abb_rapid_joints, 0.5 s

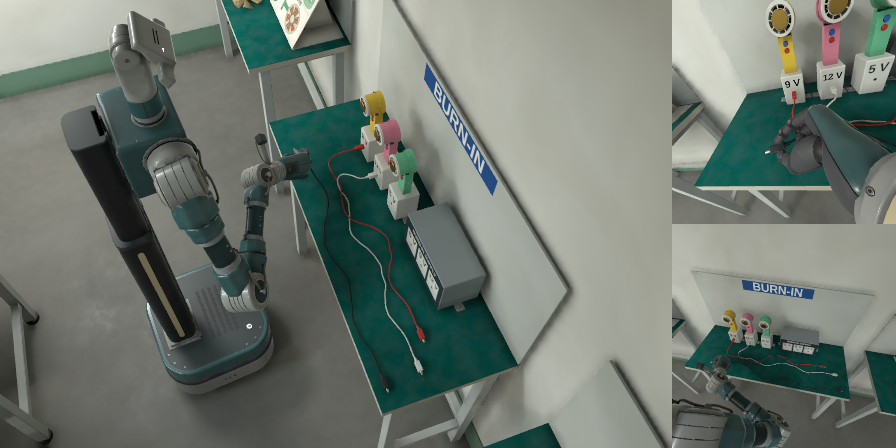R joints 8 31 -55 127 -17 -57 108, 422 59 869, 30 71 -64, 94 -35 6, 0, tips 10 38 123, 23 56 125, 6 45 62, -10 43 56, -22 41 51. Torso joints 712. Base. Camera 21 -1095 2396, 22 49 -84, 91 -42 0
MoveAbsJ [8.3,31.4,-54.8,127.0,-16.8,-57.2,108.4], vmax, fine, tool0;
g_MoveTo 0.0;
Set_thumb [10.2,37.6,122.7];
Set_index [23.3,55.9,124.7];
Set_middle [6.2,44.9,62.4];
Set_ring [-10.0,42.8,55.8];
Set_little [-21.6,41.3,51.0];
Set_torso [711.8];
Set_base [0.0,0.0,0.0];

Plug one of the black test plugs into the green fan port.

MoveAbsJ [-0.7,24.3,-48.7,130.6,-35.9,-67.3,119.7], vmax, fine, tool0;
Set_thumb [17.2,55.7,115.4];
Set_index [19.8,38.0,116.1];
Set_middle [6.2,44.9,62.3];
Set_ring [-10.1,43.2,55.6];
Set_little [-21.2,41.3,51.0];
Set_base [0.1,0.1,0.0];
